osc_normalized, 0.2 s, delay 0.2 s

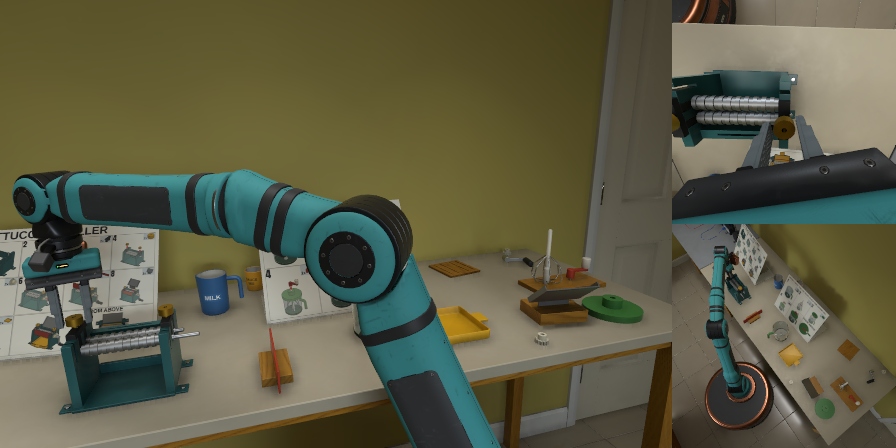R 665 499 154, -1 0 -100, 4 100 0, 33. Base. Camera -170 430 472, 84 -49 -23, -51 -86 -3

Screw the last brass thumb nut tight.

[0.000, 0.000, 0.000, -0.002, 0.001, 0.631, 0.40, 0.000, 0.000, 0.000]
